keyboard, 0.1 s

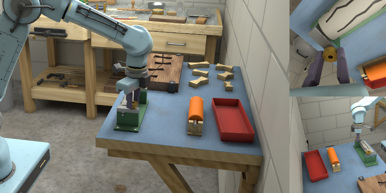R -15 482 1016, -1 100 1, 55 0 84, 27. Camera 571, 1 42 91, 100 -3 0

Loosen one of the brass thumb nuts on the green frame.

> a3 q12 x27
